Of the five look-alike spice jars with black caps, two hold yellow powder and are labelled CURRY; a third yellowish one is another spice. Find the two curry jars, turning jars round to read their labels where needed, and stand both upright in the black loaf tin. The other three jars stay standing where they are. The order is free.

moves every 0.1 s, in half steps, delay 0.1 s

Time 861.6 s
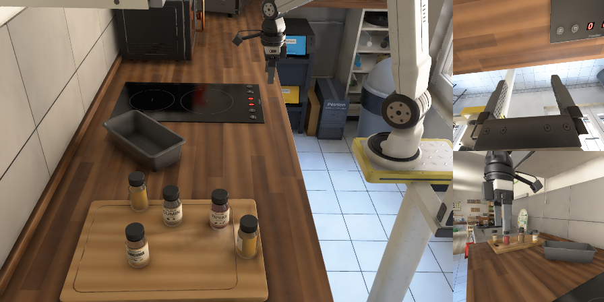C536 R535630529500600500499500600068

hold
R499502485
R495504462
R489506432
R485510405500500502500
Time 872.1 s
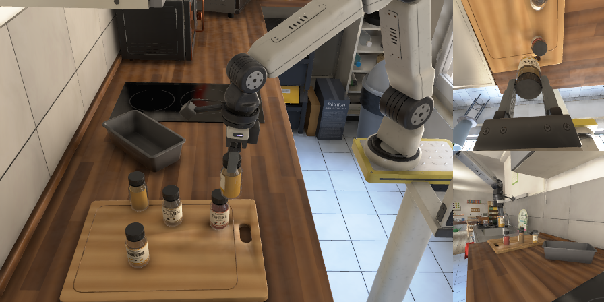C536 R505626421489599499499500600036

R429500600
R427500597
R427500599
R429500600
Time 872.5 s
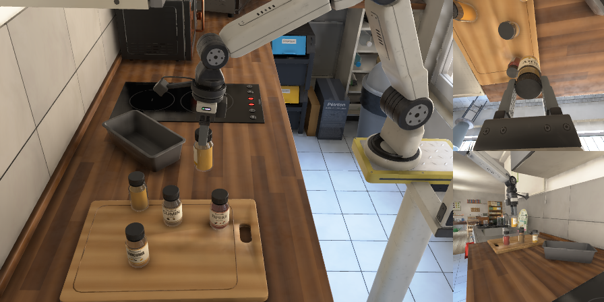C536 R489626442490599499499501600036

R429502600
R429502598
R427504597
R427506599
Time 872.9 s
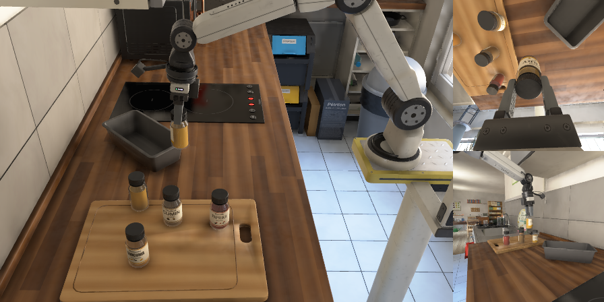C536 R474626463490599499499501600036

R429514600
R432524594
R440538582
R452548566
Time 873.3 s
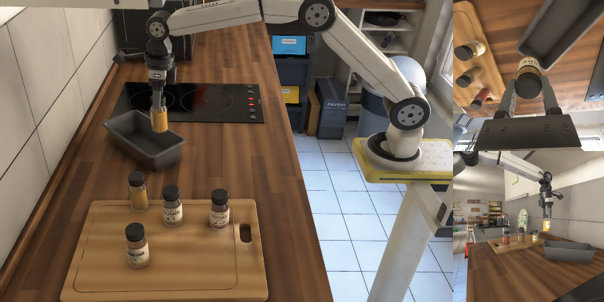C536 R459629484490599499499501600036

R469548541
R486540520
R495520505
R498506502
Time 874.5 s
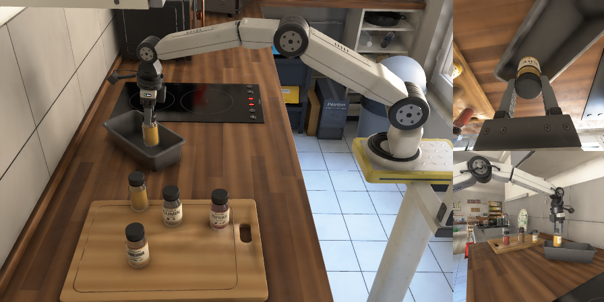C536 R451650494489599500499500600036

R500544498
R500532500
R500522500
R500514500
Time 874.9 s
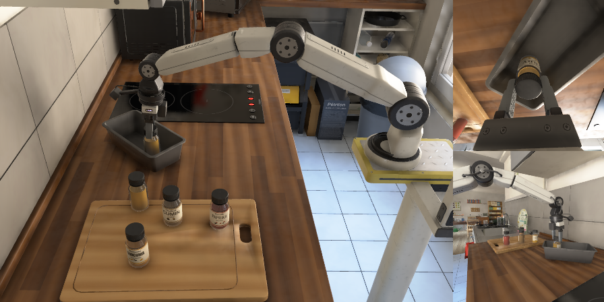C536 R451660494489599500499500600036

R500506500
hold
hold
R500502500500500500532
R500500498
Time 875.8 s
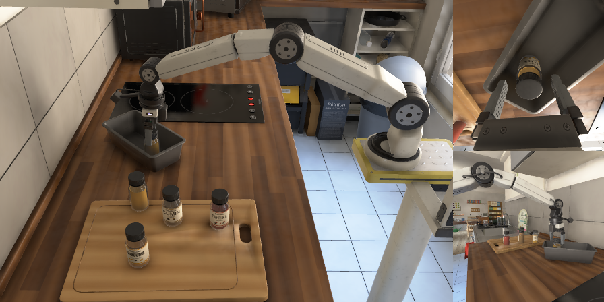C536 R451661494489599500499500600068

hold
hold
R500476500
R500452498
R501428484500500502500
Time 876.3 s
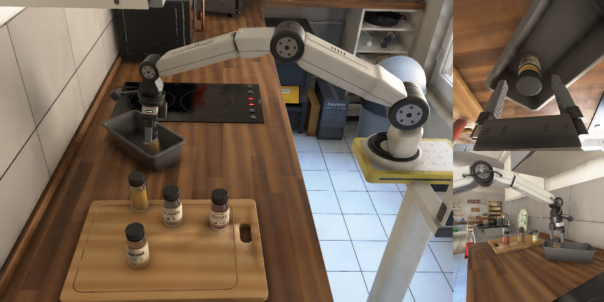C536 R451658494489599500499500600068

R505422464498500508500
R507434434499500516500
R511456408500500522500
R512478390500500531500
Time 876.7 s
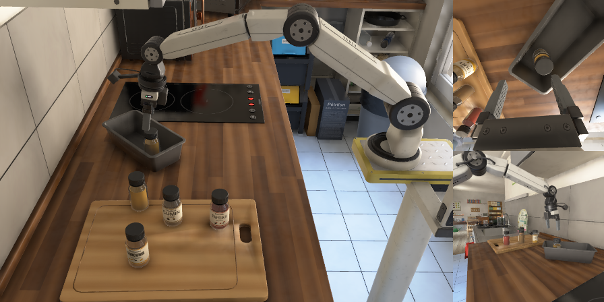C536 R452643483481598499499501600068

R513492384499500535500
R514498382499500535500
R513498384499500533500
R514502393501500527500
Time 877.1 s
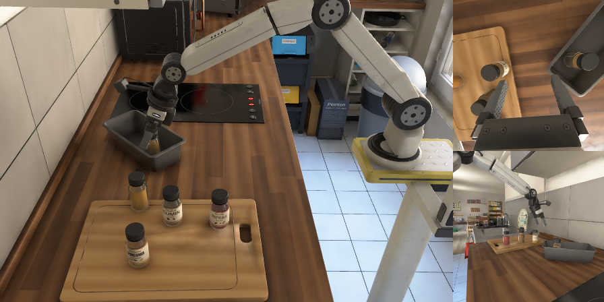C536 R455641459457590499499500600068

R511506406500500520500
R507514434500500512500
R506518460499500506500
R504512482
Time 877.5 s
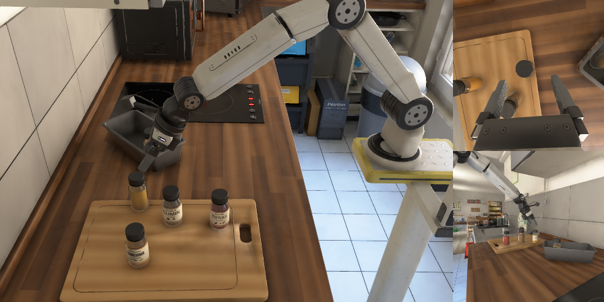C536 R457643441446584499499500600068

hold
R500502500
hold
R498504502
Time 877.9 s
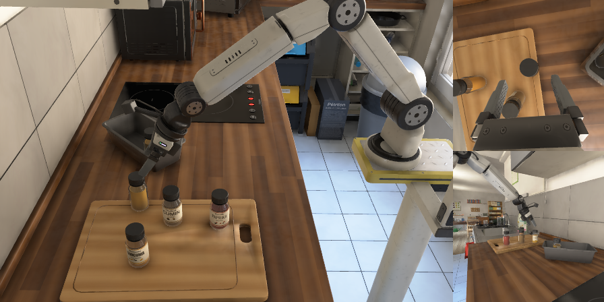C536 R458644440446584499499501600068

R490516500
R482532500
R477544501
R473548501
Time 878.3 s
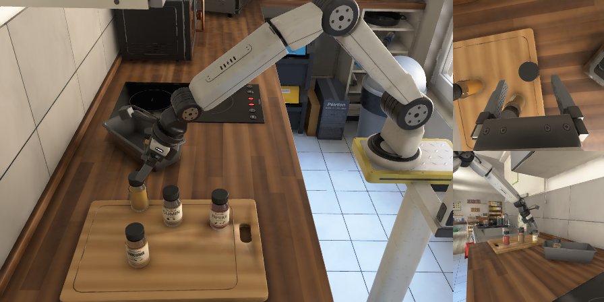C536 R455649440446584499499500600068

R478540500
R484528499
R492514500
hold
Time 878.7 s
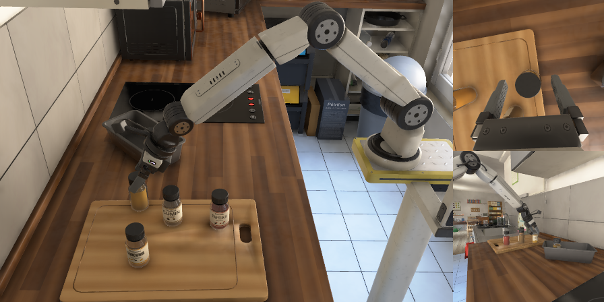C536 R451657440446584499499500600068

R500500500
R500500498500500500460
R500500498500500500460
R500500500500500500460
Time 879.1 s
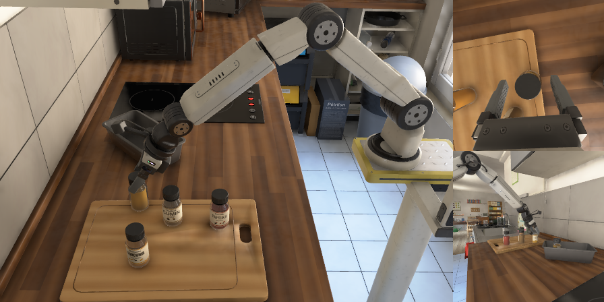C536 R451657440446584499499500600055

R500500500500500500460
R500500500500500500490
R500500500500500500490
R500500500500500500490
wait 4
R500478500
R499452504
R495420515
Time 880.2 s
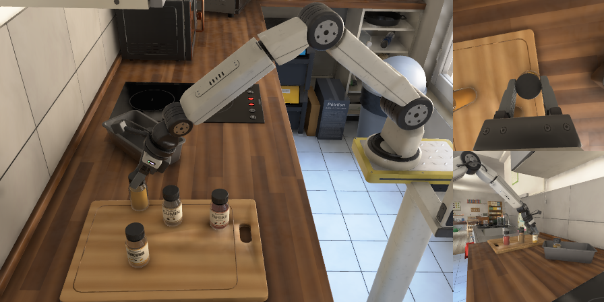C536 R451656440446584499499500600036

R491404533
R484408558
R479426582
R476448599
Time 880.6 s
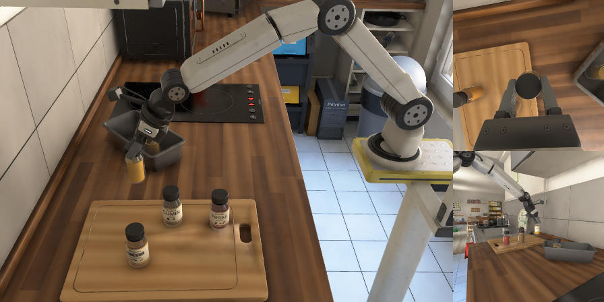C536 R449637447446584499499501600036

R474466609
R471482614
R471492614
R471498614
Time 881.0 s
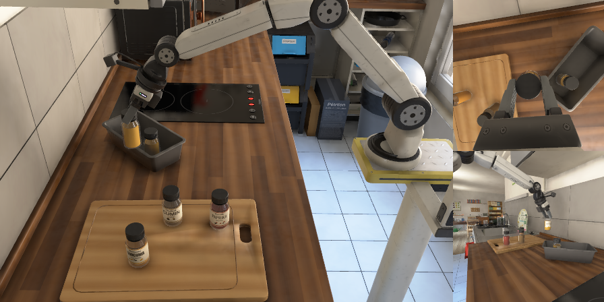C536 R443629469446584499499501600036

R473500615
R473504615
R473510613
R476524597
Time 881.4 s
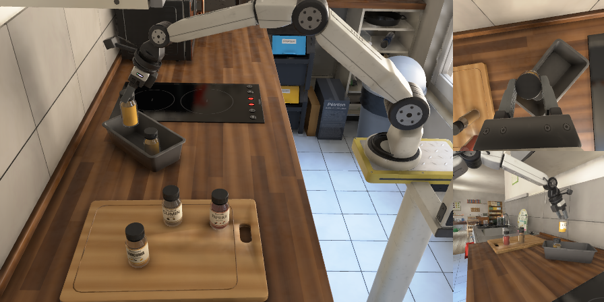C536 R437629494446584499499501600036

R480538578
R487542546
R494536521
R499520506
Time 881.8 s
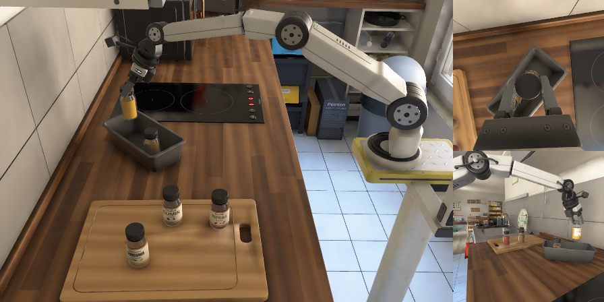C536 R433636511446584499499501600036

hold
R500500500
hold
R500502500
R500514498
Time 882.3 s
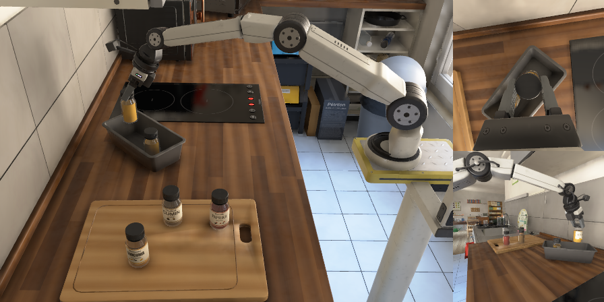C536 R433639512446584499499500600036

R500532498
R500548498
R500556500
R500560500
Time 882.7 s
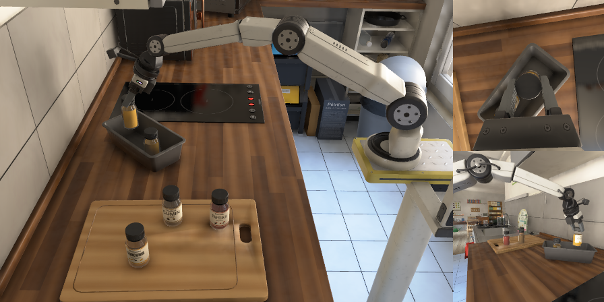C536 R433645511446584499499500600036

R500556500
R500544500
R500532500
R502522500
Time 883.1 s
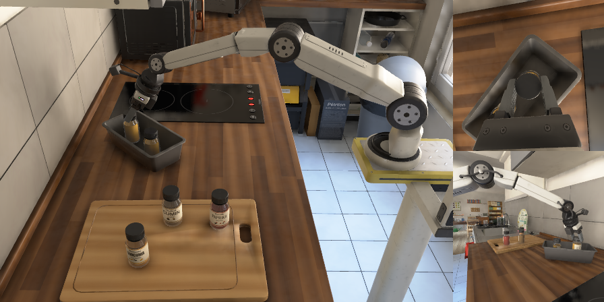C536 R433657511446584499499500600036

R502516500
hold
hold
R500502498500500500532
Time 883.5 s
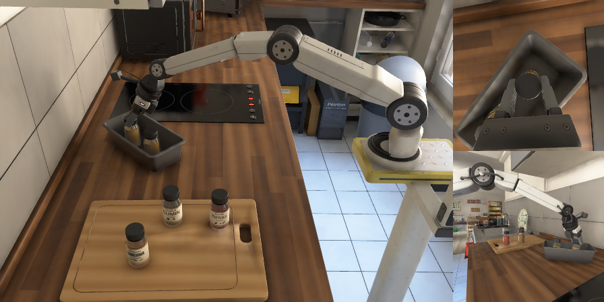C536 R433660511445584499499500600036

R500500498
R500498500
R500490502
R500472500
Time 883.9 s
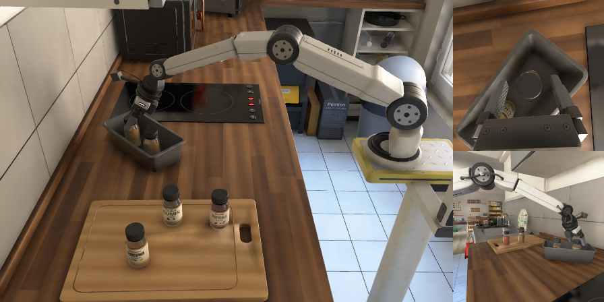C536 R433660511445584499499500600068

R500450498
R507420497
R517400495
R536404493
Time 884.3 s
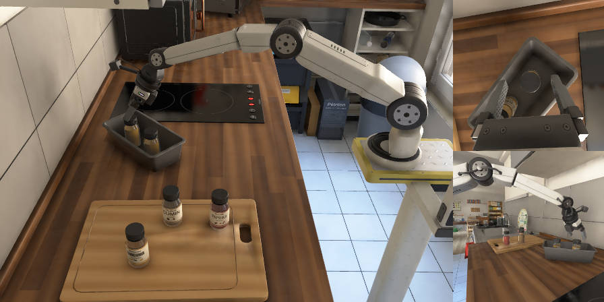C536 R433650511445584499499500600068

R549424488
R548450487
R537472491
R521488496
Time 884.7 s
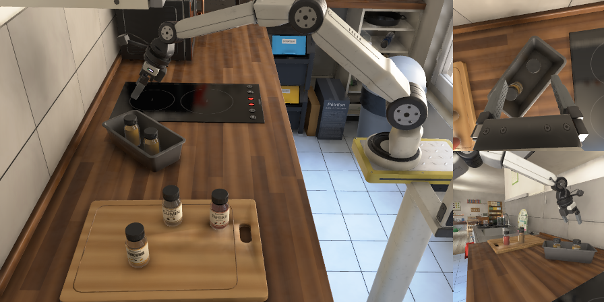C536 R442633509445584499499500600068

hold
hold
hold
hold
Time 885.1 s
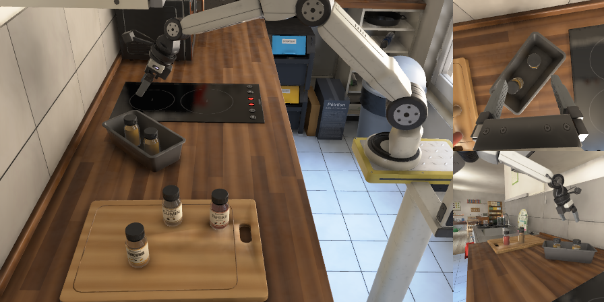C536 R445631508445584499499500600068

hold
hold
hold
hold
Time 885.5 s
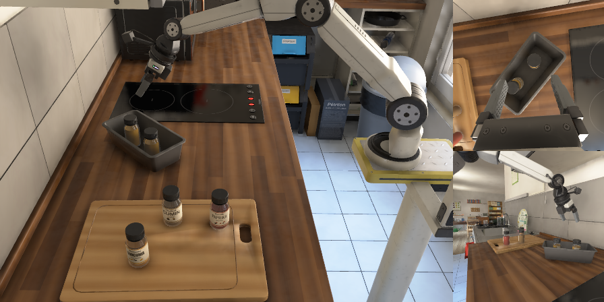C536 R445631508445584499499500600068

hold
hold
hold
hold
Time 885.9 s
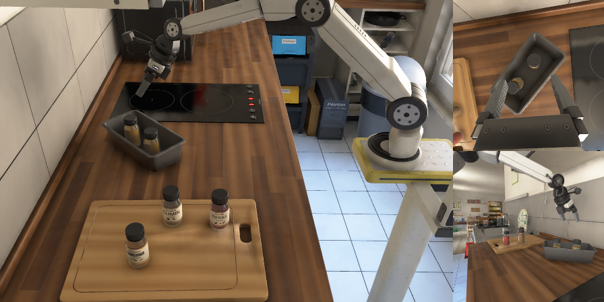C536 R445631508445584499499500600068

done
